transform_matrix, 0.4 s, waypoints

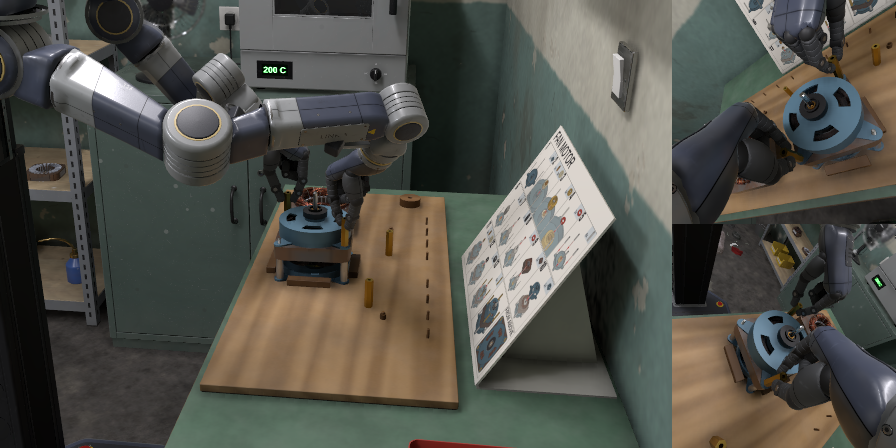R 549 -51 129, 0 0 -100, -66 75 0, 1, tips 15 36 124, 16 57 124, 7 45 63, -10 42 56, -22 42 51. L 435 54 128, 0 0 -100, -98 -21 0, 0, tips 14 -36 124, 17 -57 125, 6 -45 63, -10 -43 56, -22 -42 51. Base. Camera 659 -1272 643, -9 92 -39, 99 11 2
right matrix: -0.748 -0.664 -0.002 0.549 -0.664 0.748 0.001 -0.051 0.000 0.002 -1.000 0.129; gripper: 0.001; thumb: 0.015 0.036 0.124; index: 0.016 0.057 0.124; middle: 0.007 0.045 0.063; ring: -0.010 0.042 0.056; little: -0.022 0.042 0.051
left matrix: 0.210 -0.978 0.003 0.435 -0.978 -0.210 -0.004 0.054 0.005 -0.002 -1.000 0.128; gripper: 0.000; thumb: 0.014 -0.036 0.124; index: 0.017 -0.057 0.125; middle: 0.006 -0.045 0.063; ring: -0.010 -0.043 0.056; little: -0.022 -0.042 0.051
base: 0.000 0.000 0.000

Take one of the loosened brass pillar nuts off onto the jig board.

right matrix: -0.777 -0.630 -0.002 0.548 -0.630 0.777 -0.001 -0.051 0.002 0.001 -1.000 0.128; gripper: 0.004; thumb: 0.015 0.033 0.124; index: 0.015 0.060 0.125; ring: -0.011 0.042 0.057; little: -0.021 0.041 0.052
left matrix: 0.161 -0.987 0.003 0.435 -0.987 -0.161 0.001 0.055 0.000 -0.003 -1.000 0.127; gripper: 0.003; thumb: 0.013 -0.033 0.124; index: 0.016 -0.060 0.125; little: -0.021 -0.041 0.051
